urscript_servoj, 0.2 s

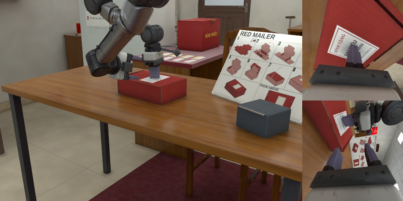R joints -5 37 -97 86 -91 -79 39, 111 -165 956, 93 26 -26, 26 7 96, 61. L joints 15 1 -76 69 16 -68 15, 254 -83 889, 2 -6 -100, -82 -57 2, 0. Torso joints 693. Base. Camera -450 -1162 1208, 51 80 -32, 84 -54 -1
servoj([-0.0846, 0.6388, -1.6938, 1.4949, -1.5919, -1.3727, 0.6733]) # right
rq_move(90) # right
servoj([0.2644, 0.0134, -1.3337, 1.1959, 0.2754, -1.1948, 0.2703]) # left
rq_move(255) # left
set_torso([0.693])
set_base([0.000, 0.000, 0.0000])

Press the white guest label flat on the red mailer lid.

servoj([-0.0854, 0.6386, -1.6936, 1.4950, -1.5931, -1.3740, 0.6723]) # right
rq_move(0) # right
servoj([0.2536, 0.0212, -1.3371, 1.2233, 0.2644, -1.2043, 0.2820]) # left
rq_move(254) # left
set_base([0.000, 0.000, 0.0001])
